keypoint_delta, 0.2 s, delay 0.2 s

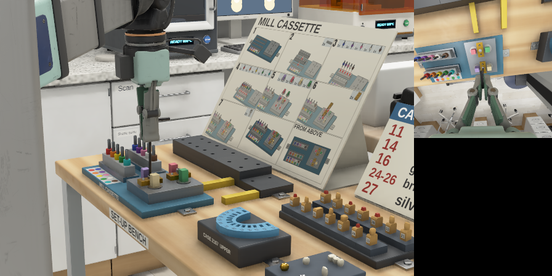R -94 272 1073, 1 100 1, 41 1 -91, 3. Camera 390, 0 25 97, 100 1 0

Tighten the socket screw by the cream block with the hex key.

R500503500502500497497500504
